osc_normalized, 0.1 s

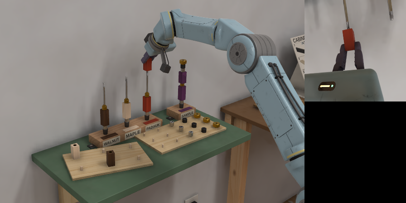R 815 -94 1138, 66 0 -75, -1 100 0, 20. Base. Camera -317 831 1598, 70 -60 -39, -64 -77 1

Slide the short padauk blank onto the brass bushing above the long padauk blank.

[0.000, 0.000, -0.021, 0.000, 0.000, 0.000, 0.68, 0.000, 0.000, 0.000]
